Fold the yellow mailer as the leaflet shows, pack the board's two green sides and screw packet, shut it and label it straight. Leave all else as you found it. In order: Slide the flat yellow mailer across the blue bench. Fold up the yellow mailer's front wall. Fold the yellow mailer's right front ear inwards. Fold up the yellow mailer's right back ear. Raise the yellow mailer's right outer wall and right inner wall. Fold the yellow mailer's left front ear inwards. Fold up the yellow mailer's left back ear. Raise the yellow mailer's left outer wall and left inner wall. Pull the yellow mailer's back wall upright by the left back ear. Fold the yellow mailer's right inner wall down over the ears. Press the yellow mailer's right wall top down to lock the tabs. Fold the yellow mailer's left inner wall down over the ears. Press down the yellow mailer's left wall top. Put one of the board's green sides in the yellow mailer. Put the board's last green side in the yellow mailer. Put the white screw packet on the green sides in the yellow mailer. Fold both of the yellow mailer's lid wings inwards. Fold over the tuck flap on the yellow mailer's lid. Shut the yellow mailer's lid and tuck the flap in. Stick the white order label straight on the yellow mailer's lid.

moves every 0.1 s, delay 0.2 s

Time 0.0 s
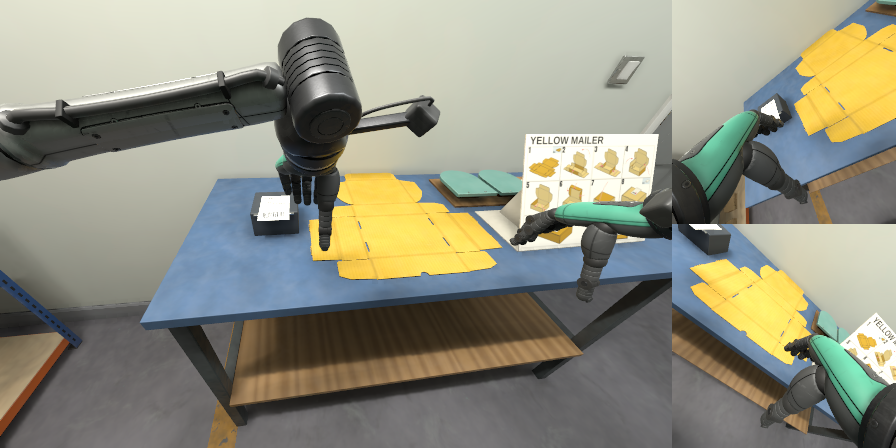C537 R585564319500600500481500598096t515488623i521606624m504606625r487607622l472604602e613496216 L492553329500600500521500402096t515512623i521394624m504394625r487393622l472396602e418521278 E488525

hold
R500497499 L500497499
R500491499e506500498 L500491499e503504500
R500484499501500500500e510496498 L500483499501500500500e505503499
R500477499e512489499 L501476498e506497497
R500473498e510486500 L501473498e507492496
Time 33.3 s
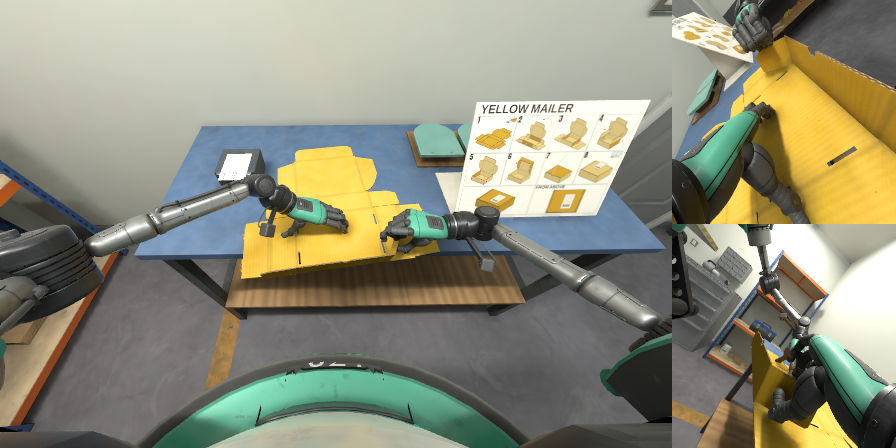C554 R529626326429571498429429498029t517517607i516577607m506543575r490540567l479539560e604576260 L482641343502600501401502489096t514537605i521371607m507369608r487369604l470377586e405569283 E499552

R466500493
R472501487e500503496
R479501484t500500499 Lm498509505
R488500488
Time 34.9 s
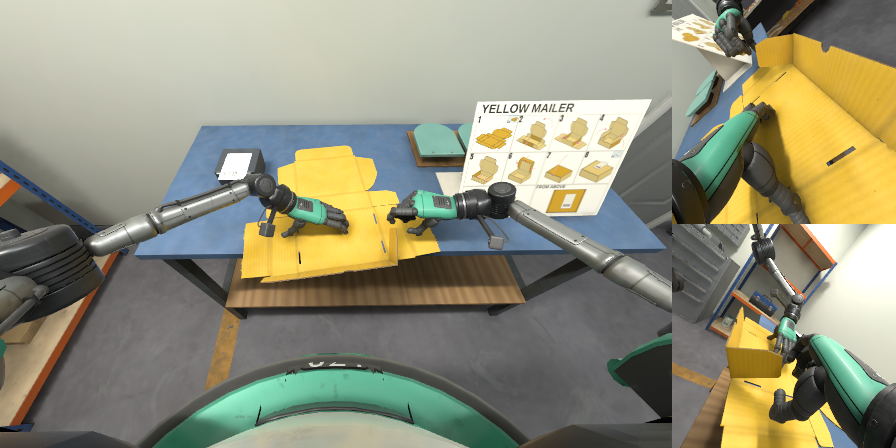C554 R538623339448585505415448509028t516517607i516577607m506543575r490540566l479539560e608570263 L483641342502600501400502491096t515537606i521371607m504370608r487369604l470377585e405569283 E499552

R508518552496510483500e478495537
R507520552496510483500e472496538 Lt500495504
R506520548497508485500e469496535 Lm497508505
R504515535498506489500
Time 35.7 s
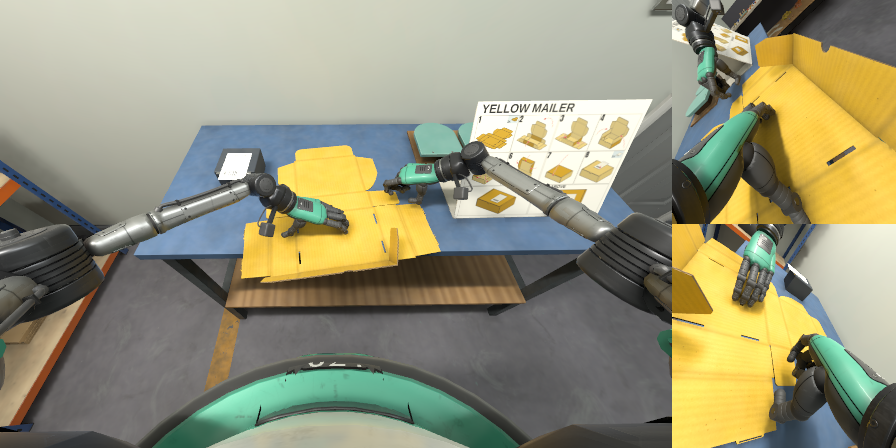C554 R545633370483598505407482531028t516517607i516577607m506543575r490540566l479539560e593566285 L483641342502600501400502491096t515537605i521371607m504370608r487369604l470377585e405569283 E499552

hold
hold
R498503502
hold
hold
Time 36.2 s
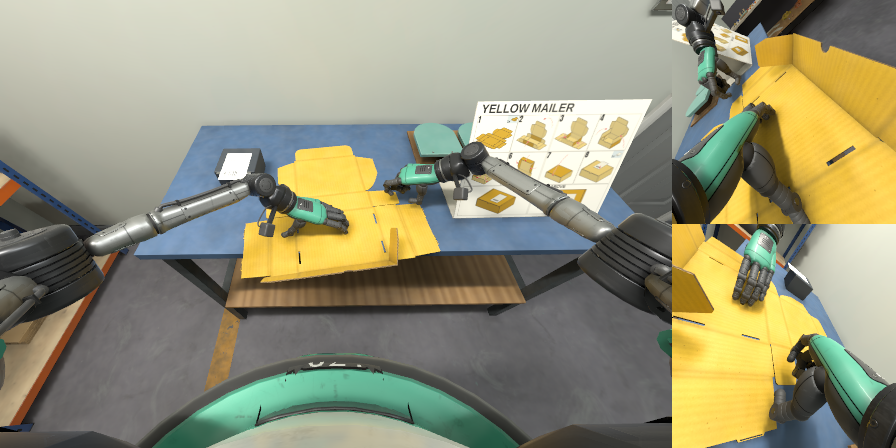C554 R545633370483598506407482531028t516517607i516577607m506543575r490540566l479539560e593566285 L483641342502600501400502491096t515537605i521371607m504370608r487369604l470377585e405569283 E499552

hold
R499502508500507500500 L496508499
R499503514500515500500 L496504499
R499503517500519500500 L497504500
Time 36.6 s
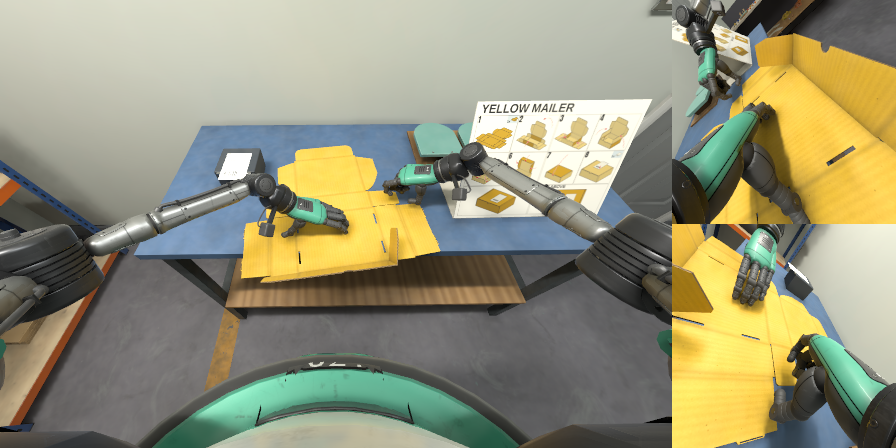C554 R544634370483598506407482532028t516517607i516577607m506543575r490540566l479539560e592566286 L482641342502600501400502491096t515537605i521371607m504370608r487369604l470377585e405569283 E499552

R498502517500519500500 L497504500t501496504
R498504516500518500500
R499507514500517500500
R500512507500511500500 Lm500506503
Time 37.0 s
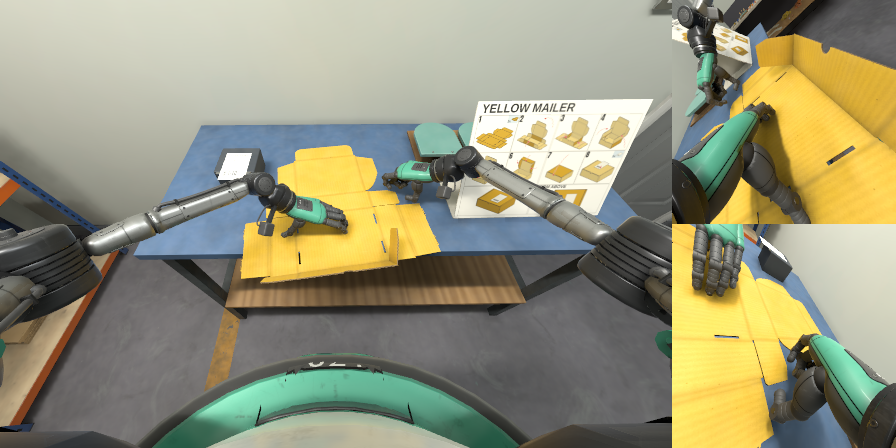C555 R544635376485598509418483555028t516517607i516577607m506543575r490540566l479539560e593566284 L482640342502600501400502491096t515536607i521371607m503371609r487369604l470377585e405568283 E499552

R500515499
R501511491 Lt501497502
R502504487 Lm500505502
R503504483500500500500 Lm500505502
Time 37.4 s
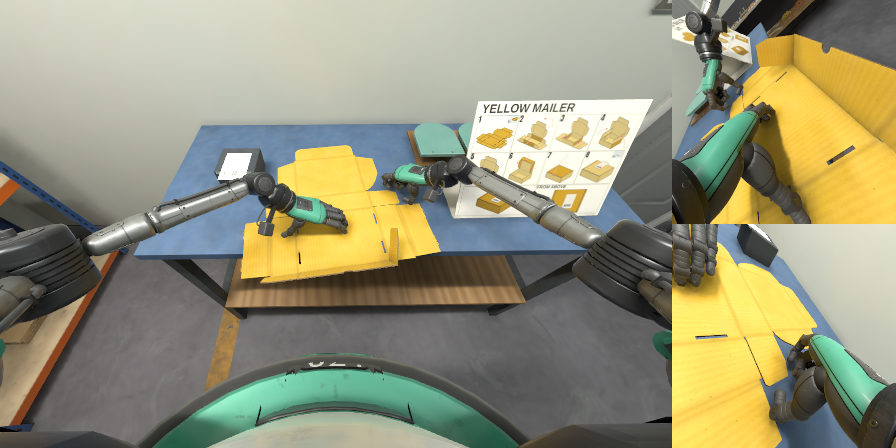C555 R544639378487598511426482565028t515517606i516577607m506543575r490540566l479539560e592568284 L482640342502600501400502491096t515536607i521371607m503371610r487369604l470376585e404568283 E499552

R503504482t502498500
R503505482t503498500e514496489 Lm500505502
R502505482t504497501 Lt501498502m499504502
R502505482t504496501 Lm499503502
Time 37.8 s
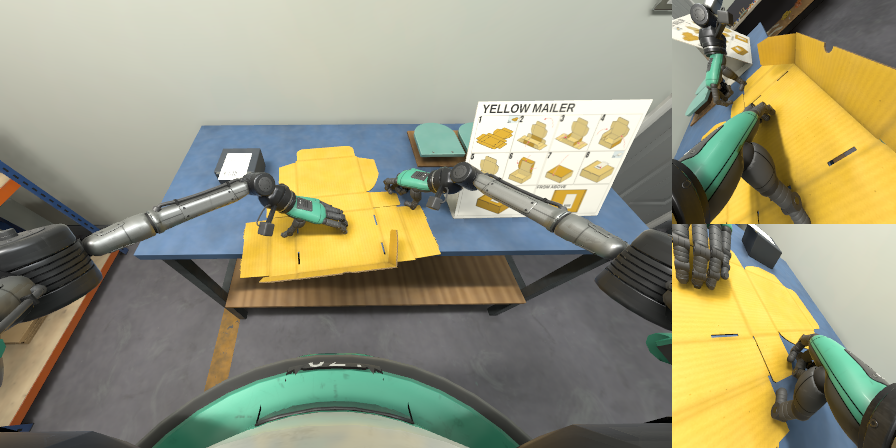C554 R545639373487598512426482565026t514519606i516577607m506543575r490540566l479539560e597567280 L482640342502600501400502491096t515536607i521371607m504371609r487369604l470376585e405568283 E499552

R502503484t504496501 Lm498502501
R500494493 Lt502497502
R499485504t504496500 Lm498501501
R498484507 Lm498501501
